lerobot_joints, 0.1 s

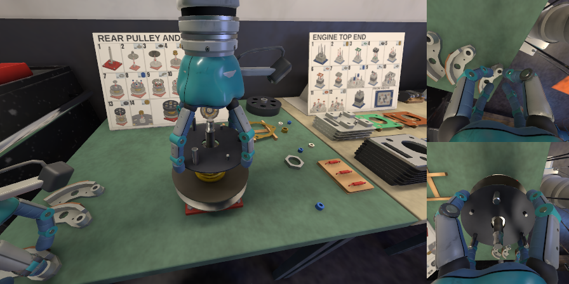R joints 107 29 -105 111 -82 57 146, 346 -39 125, 1 0 -100, -66 75 0, 118, tips 0 -65 123, 66 0 123, 0 66 123, -65 0 123. L joints 101 46 -132 140 -123 44 9, 246 212 45, -2 0 -100, -37 -93 1, 26, tips 0 19 123, 20 0 123, 0 -20 123, -19 0 123. Torso joints 465. Base. Head -9 38. Camera 162 -14 271, 78 -13 -62, -16 -99 0
{"right_j1.pos": 106.9, "right_j2.pos": 29.1, "right_j3.pos": -104.6, "right_j4.pos": 111.4, "right_j5.pos": -82.0, "right_j6.pos": 57.1, "right_j7.pos": 145.8, "right_grip.pos": 93, "right_thumb_x.pos": 0.0, "right_thumb_y.pos": -65.2, "right_thumb_z.pos": 123.3, "right_index_x.pos": 65.6, "right_index_y.pos": 0.0, "right_index_z.pos": 123.3, "right_middle_x.pos": 0.0, "right_middle_y.pos": 65.9, "right_middle_z.pos": 123.2, "right_ring_x.pos": -65.5, "right_ring_y.pos": 0.0, "right_ring_z.pos": 123.3, "left_j1.pos": 101.5, "left_j2.pos": 45.8, "left_j3.pos": -131.6, "left_j4.pos": 140.2, "left_j5.pos": -122.8, "left_j6.pos": 44.2, "left_j7.pos": 8.8, "left_grip.pos": 20, "left_thumb_x.pos": 0.0, "left_thumb_y.pos": 19.5, "left_thumb_z.pos": 122.8, "left_index_x.pos": 19.7, "left_index_y.pos": 0.0, "left_index_z.pos": 123.2, "left_middle_x.pos": 0.0, "left_middle_y.pos": -19.6, "left_middle_z.pos": 123.3, "left_ring_x.pos": -19.4, "left_ring_y.pos": 0.0, "left_ring_z.pos": 123.2, "t1.pos": 465.0, "forward.pos": 0.0, "left.pos": 0.0, "turn_left.pos": 0.0, "pan.pos": -9.3, "tilt.pos": 38.0}

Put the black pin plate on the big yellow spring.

{"right_j1.pos": 106.5, "right_j2.pos": 28.8, "right_j3.pos": -104.8, "right_j4.pos": 111.3, "right_j5.pos": -82.5, "right_j6.pos": 56.8, "right_j7.pos": 146.2, "right_grip.pos": 81, "right_thumb_x.pos": 0.0, "right_thumb_y.pos": -49.3, "right_thumb_z.pos": 125.1, "right_index_x.pos": 42.7, "right_index_y.pos": 4.0, "right_index_z.pos": 126.2, "right_middle_x.pos": 0.0, "right_middle_y.pos": 41.4, "right_middle_z.pos": 126.1, "right_ring_x.pos": -43.4, "right_ring_y.pos": 4.0, "right_ring_z.pos": 125.9, "left_j1.pos": 101.4, "left_j2.pos": 45.8, "left_j3.pos": -131.6, "left_j4.pos": 140.3, "left_j5.pos": -122.8, "left_j6.pos": 44.2, "left_j7.pos": 8.9, "left_grip.pos": 21, "left_thumb_x.pos": 0.0, "left_thumb_y.pos": 19.5, "left_thumb_z.pos": 122.9, "left_index_x.pos": 20.0, "left_index_y.pos": 0.0, "left_index_z.pos": 123.3, "left_middle_x.pos": 0.0, "left_middle_y.pos": -19.9, "left_middle_z.pos": 123.4, "left_ring_x.pos": -19.8, "left_ring_y.pos": 0.0, "left_ring_z.pos": 123.4, "t1.pos": 465.0, "forward.pos": 0.0, "left.pos": 0.0, "turn_left.pos": 0.0, "pan.pos": -9.3, "tilt.pos": 38.0}
